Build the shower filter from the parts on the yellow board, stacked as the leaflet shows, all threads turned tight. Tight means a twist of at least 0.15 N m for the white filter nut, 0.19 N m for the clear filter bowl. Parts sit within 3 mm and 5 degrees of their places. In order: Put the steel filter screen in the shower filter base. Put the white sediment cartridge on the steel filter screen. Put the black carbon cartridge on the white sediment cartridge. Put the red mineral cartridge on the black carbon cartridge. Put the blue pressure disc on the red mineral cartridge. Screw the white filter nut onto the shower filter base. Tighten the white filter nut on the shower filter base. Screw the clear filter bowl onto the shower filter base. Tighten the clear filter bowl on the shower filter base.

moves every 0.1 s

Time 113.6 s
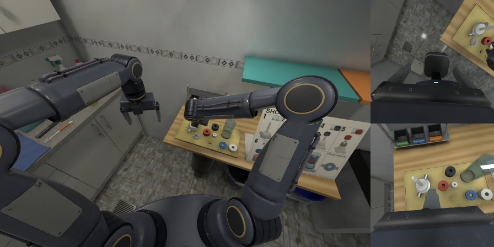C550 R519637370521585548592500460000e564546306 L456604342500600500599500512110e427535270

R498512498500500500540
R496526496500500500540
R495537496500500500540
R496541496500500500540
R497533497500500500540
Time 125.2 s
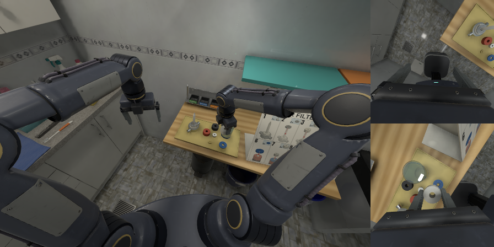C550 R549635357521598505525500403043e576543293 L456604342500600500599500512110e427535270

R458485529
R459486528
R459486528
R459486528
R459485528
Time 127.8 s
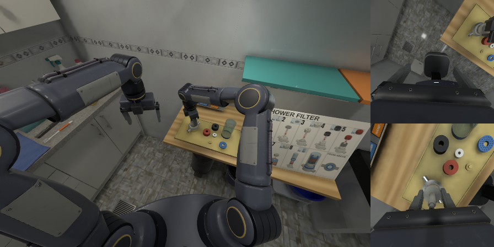C550 R514653383521598505524500403043e552565328 L456604342500600500599500512110e427535270

R499502499
hold
R500499499
hold
hold
hold
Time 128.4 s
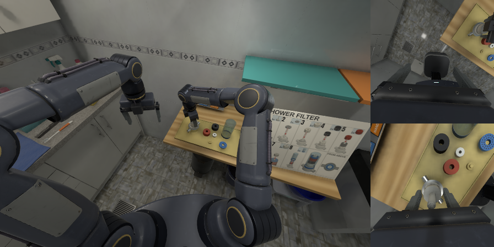C550 R513653383521598506524501403055e552566328 L456604342500600500599500512110e427535270

R503487499499504502500
R509476498499508504500
R523480498499511506500
R538492498499513507500
R546506499499513507500
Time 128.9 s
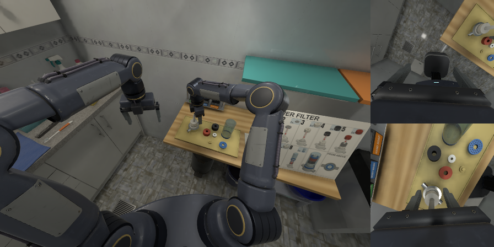C550 R523646383513599502509500400055e560562324 L457604342500600500599500512110e427535270

R549513499500513507500
R546516499500511507500
R543516499500510506500
R530514499500508504500
R517513498501506503500
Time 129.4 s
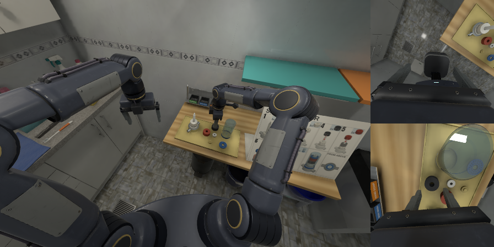C550 R546655382502600500489500401055e575562319 L456604342500600500599500512110e427535270

R506508499501503502500
R502504499
hold
R499500499
hold
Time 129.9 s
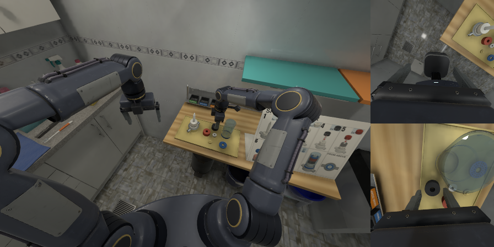C550 R547657382500600500486500401055e577563319 L456604342500600500599500512110e427535270

hold
hold
R500508499500501500500e503507504
R500516499
R500517499
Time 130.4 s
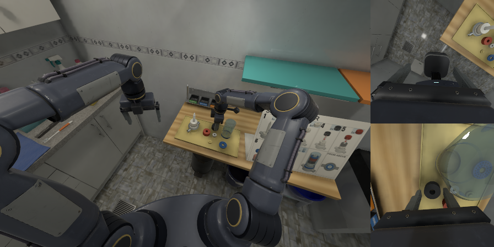C550 R547662382500600500485500401055e577565320 L456604342500600500599500512110e427535270

R499512499
R499507498
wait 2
R500499499500500500460
R500499499500500500460
R500499500500500500460
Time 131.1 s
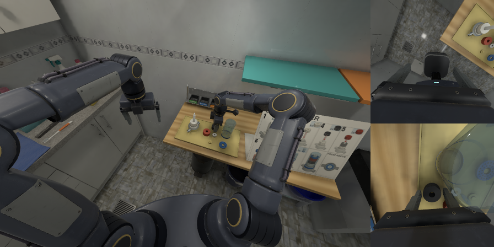C550 R547665382500600500485500401055e577567321 L456604342500600500599500512110e427535270

hold
R500499499
R500499499500500500460
R500497499500500500490
R500487499501500500490
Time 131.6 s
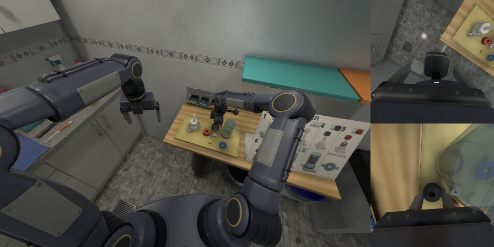C550 R547664382500600500485500401043e577567321 L456604342500600500599500512110e427535270

R499475499501500500490
R497462498
R493455499
R485455499
R476459499
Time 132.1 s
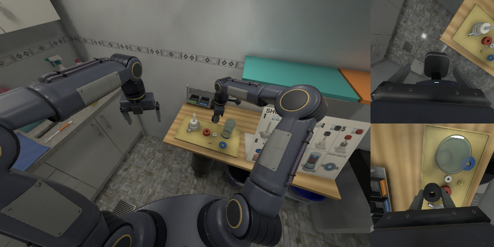C550 R544645382500600501485501401043e575559315 L456604342500600500599500512110e427535270

R466464500
R460471500
R458475499
R457477499
R459479499
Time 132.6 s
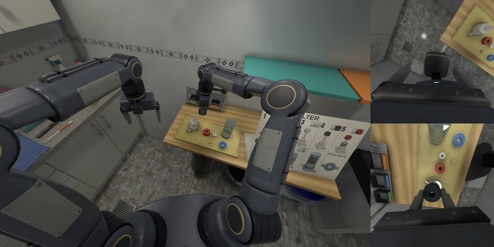C550 R521628383500600500485500401043e565556317 L456604342500600500599500512110e427535270

R465483499
R476493499
R489503500
R497505500
R499503499
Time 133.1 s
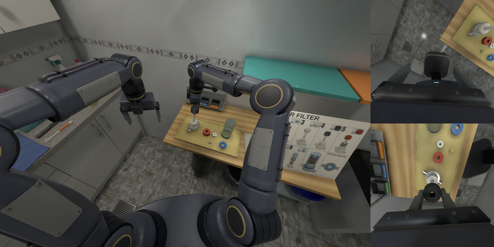C550 R512627383500600500485500401043e558557320 L456604342500600500599500512110e427535270

hold
R500500499
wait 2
R500506499
R500513499
R500516499e503507507
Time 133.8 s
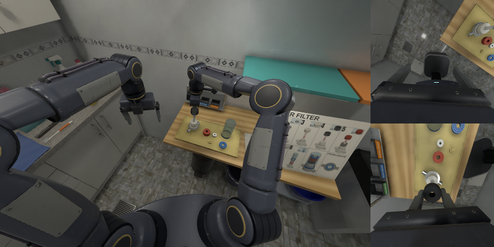C550 R512629383500600500485500401043e558558321 L456604342500600500599500512110e427535270

R500516499
R500518498
R500519499
R500523499
R500525499
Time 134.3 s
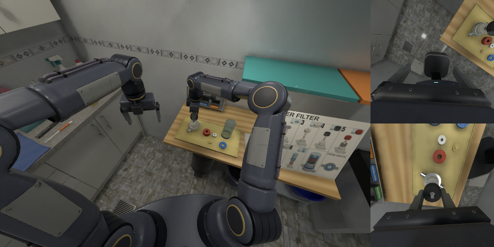C550 R512640383500600500485500401043e559561324 L456604342500600500599500512110e427535270

R500520499
R501513499500500500513
R501506499
hold
hold
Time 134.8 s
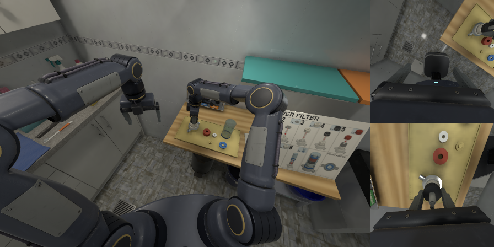C550 R512648383500600500485500401046e559563325 L456604342500600500599500512110e427535270

hold
hold
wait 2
R502487497
R507476495
R520478488
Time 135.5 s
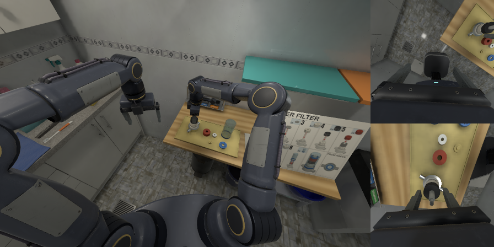C550 R513645382500600500485500401056e560561323 L456604342500600500599500512110e427535270

R533489481
R538505479
R536519479
R525531485
R514534492
